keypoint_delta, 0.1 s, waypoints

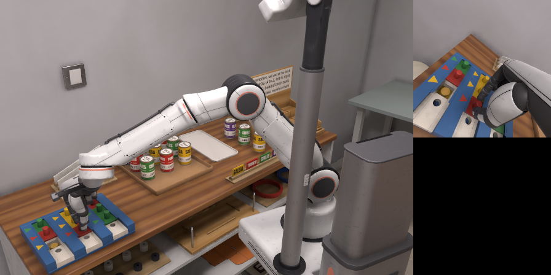R -390 754 968, -2 100 4, -65 -4 75, 7, tips 21 44 177, 23 84 178, 10 62 90, -14 60 80, -31 60 72. Base. Camera 820, 0 44 90, 100 0 0

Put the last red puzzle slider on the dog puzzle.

R501490499507501492489499512t500489500i499513500m500499506r500499505l501498504 B500500500
